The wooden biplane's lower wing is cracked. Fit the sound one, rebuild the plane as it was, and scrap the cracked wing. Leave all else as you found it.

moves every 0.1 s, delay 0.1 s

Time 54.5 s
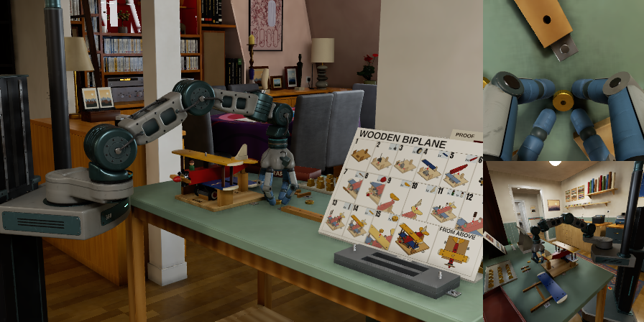C510 R528608669500600500416500554034t500473658i527500658m500526658r474500657e467528632

R497462500
R494458500500502500500t500489500i511500500m500511500r488500500
R491464501500505501500t500477500i523500500m500523500r476500500e491488496
R485466501500509501500t500476500i524500500m500525500r475500500e488487495
R477460501500513501500e483481493
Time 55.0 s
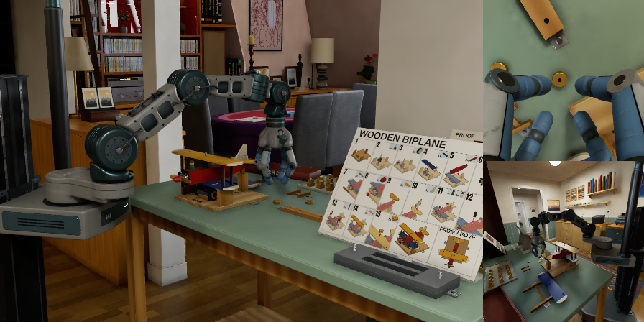C510 R526591669501600500417500556054t500463658i536500658m500536658r464500658e464520631

R469455501500516500500e476475492
R465457501500516500500e475476492
R468467501500514501500e478482491
R474478501499512501500e483487495
R478486501499512501500
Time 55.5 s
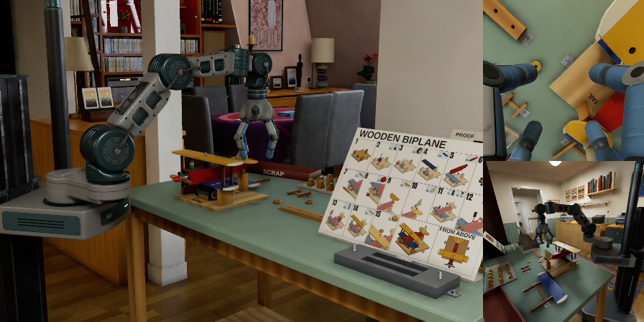C510 R511570669501600501435500576087t500447658i552500658m500553658r447500657e452509626

R476489502500514501500e483485494
R472489501500517501500
R468490500500519501500
R465493501500519500500
R463495501500519500500
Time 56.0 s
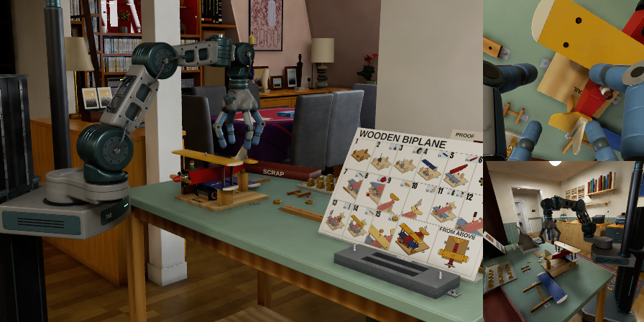C510 R497564670500600500458500591087t500447658i552500658m500553658r447500657e442502622

R463495501500519501500
R464495502500520501500
R469497502500518501500
R478499501500515501500
R486504500500510501500
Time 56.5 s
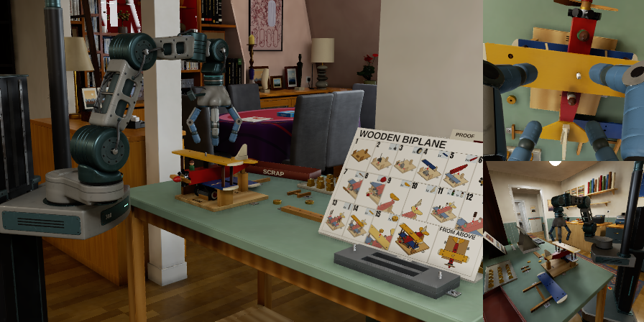C510 R480561670501600500489500599087t500447658i552500658m500553658r447500657e430497616

R489512501
R491520500
R495526500500500500500
R499524500
R500514500
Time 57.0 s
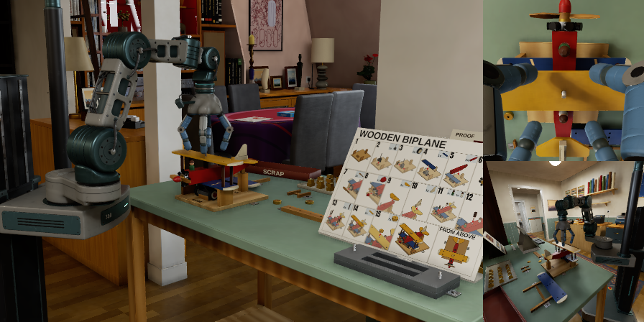C510 R472569670500600500502500600087t500447658i552500658m500553658r447500657e427496615

R500505499
hold
hold
Rt500505500i495500500m500495500r505500500
R500500500
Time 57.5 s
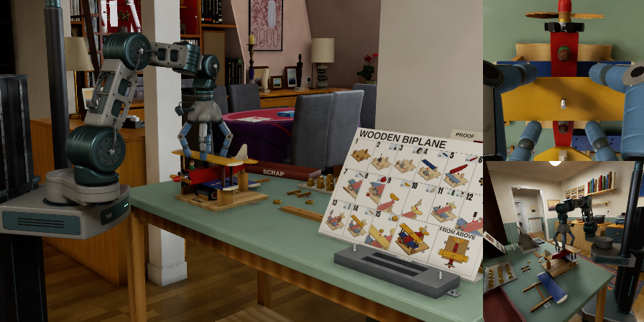C510 R472573670500600500502500600087t500447658i552500658m500553658r447500657e427497615

Rt500505500i494500500m500495500r505500500
Rt500506500i500500499m500500499r505500500
Rr505500500
Rt500506500r505500500
Rt500506500i501500500m500501500r505500500
Rt500506500r505500500
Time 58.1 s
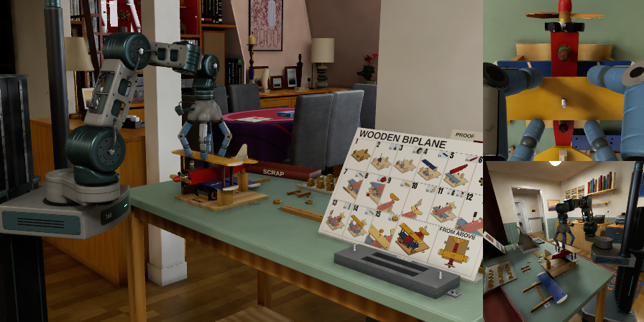C510 R472572670500600500502500600077t500455658i550500657m500551657r453500658e427497615

Rt500503499i497500500m500497500r504500499
Rt500506498i491500499m500491499r510500498
Rt500510496i486500497m500486497r515500496
Rt500511497i487500497m500487497r516500496
Rm500489498
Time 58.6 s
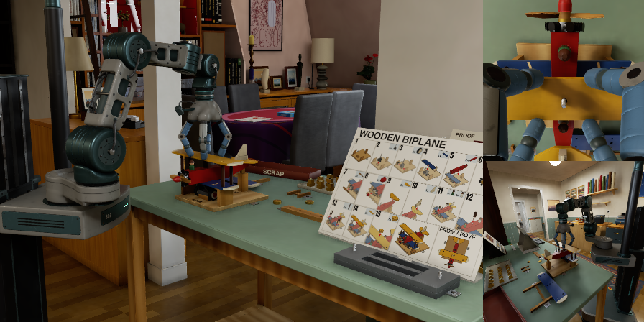C510 R472572670501600500502500600072t500456658i545500657m500547657r453500658e427497615

hold
hold
R500495500
R500488500
R501478500
R501471499
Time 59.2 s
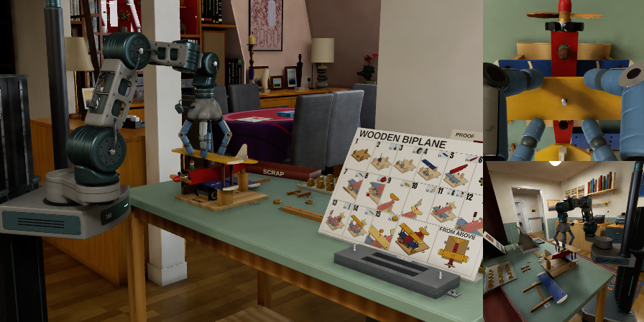C510 R472570670500600500502500600072t500456657i544500657m500547657r453500658e427496614

R501467496
R503469490
R508481477
R513495463
R515504454500501500500
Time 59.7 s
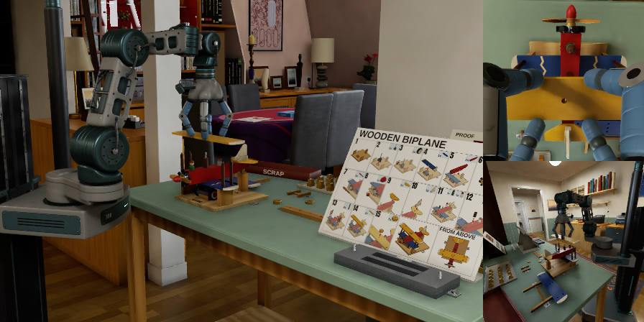C510 R474556666500600500502500600072t500456657i544500657m500547657r453500658e426495611

R516508450
R517509449e494502481
R517510449e496503483
R517514451499501500500e496503485
R516518453
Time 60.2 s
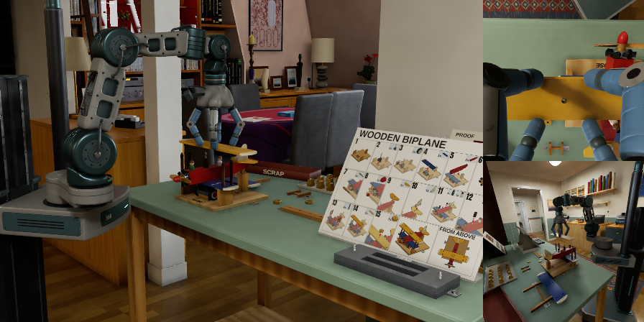C510 R483560640500600500502500600072t500456657i544500657m500547657r453500658e422495601

R515526456
R514532459
R512538463500501499500
R510542469
R507547478
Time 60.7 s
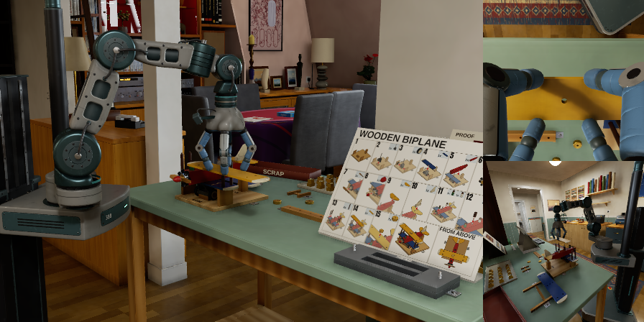C510 R491574617500600500503500600072t500456657i544500657m500547657r453500658e424496595

R505550486
R502551493
R500548498e515514503
R500538501e511512503
R500526501e507509502
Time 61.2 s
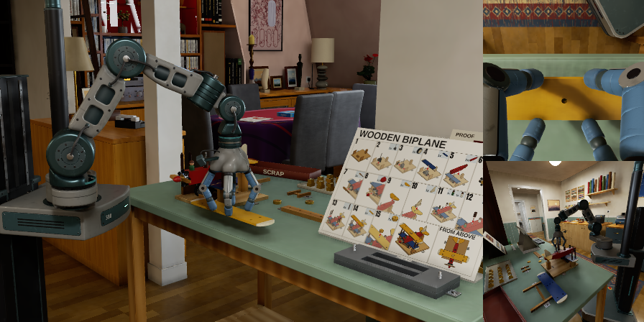C510 R494600610500600500504500600072t500456657i544500657m500547657r453500658e431502594

R500514501
R499507501
hold
R500501500
hold
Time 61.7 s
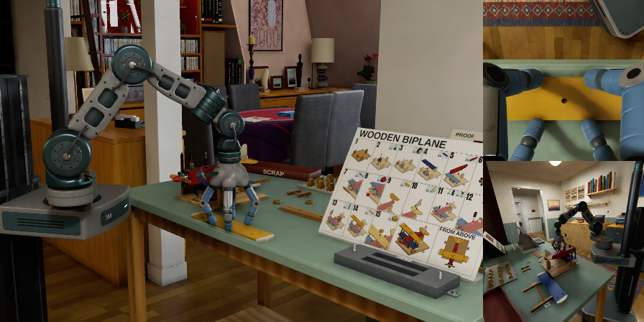C510 R493608611501600500504500600072t500456657i544500657m500547657r453500658e434505595

hold
Rt500509498i492500498m500490498r514500497
Rt500502499i499500500m500497500r506500499
Rt500493500i506500501m500504501r497500500
Rt500490500i509500501m500507501r493500500
Rt500490501i510500501m500508501r492500500
Rt500495500m500507500r493500500
Rt500499500i502500500m500503500r497500500
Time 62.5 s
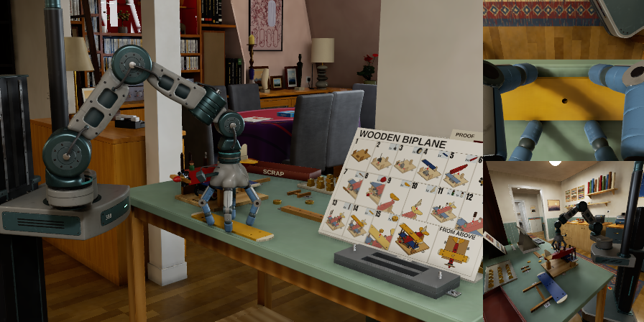C510 R494608610501600500504500600087t500447658i553500658m500553658r447500658e434505595

Rm500500499r499500500
R500495500m500499500r501500500
R500487500m500499500
R499473502
R498459505
R496451512t500512500i488500500m500488500r512500500
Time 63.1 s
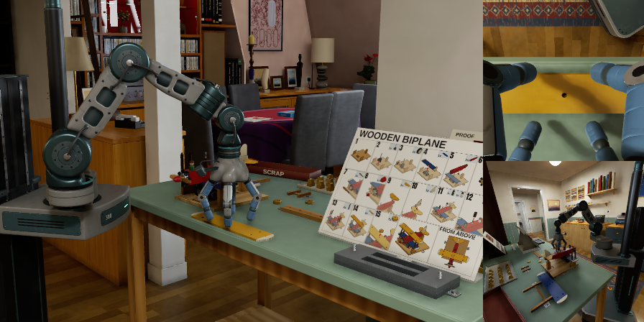C510 R493602611501600500504500600089t500446658i554500658m500554658r446500658e431503595

R493450522
R490453531t500512500i488500500m500488500r512500500
R488457536t500513500i487500500m500487500r513500500
R487462540500500501500t500512500i487500500m500487500r513500500
R485467545t500513500i487500500m500487500r513500500
